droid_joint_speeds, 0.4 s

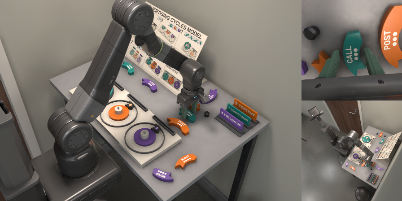R joints 2 46 88 0 46 89, 557 -80 23, 0 0 -100, -100 2 0, 46. Torso joints 468. Base. Camera -210 -767 1040, 46 57 -68, 77 -63 0

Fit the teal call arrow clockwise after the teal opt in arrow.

[0.00, 0.00, -0.01, 0.00, 0.01, 0.00, 1.00, 0.000, 0.000, 0.000, 0.000]
